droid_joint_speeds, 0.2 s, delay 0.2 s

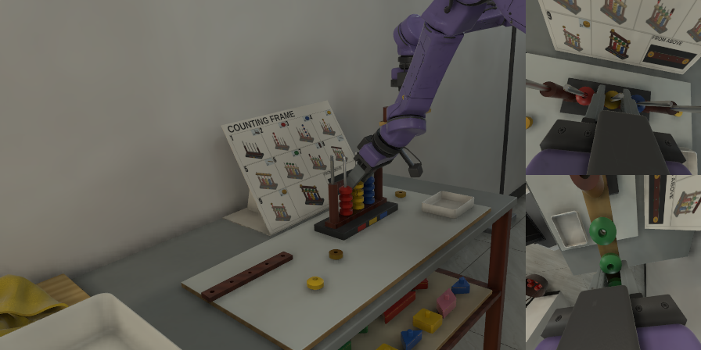R joints 121 37 58 86 -35 -97 -12, 562 -206 239, 0 0 -100, 99 -15 0, 27. L joints 132 -11 22 99 58 21 -63, 602 40 116, 64 -10 -76, -15 -99 0, 31. Torso joints 655. Base. Camera 106 978 466, 62 -73 -29, -78 -62 -8

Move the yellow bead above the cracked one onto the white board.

[-0.01, -0.01, 0.00, -0.01, 0.00, 0.00, -0.01, 1.00, 0.35, 0.21, 0.15, 0.08, 1.15, 0.04, -1.25, 1.00, 0.002, 0.000, 0.000, 0.00]
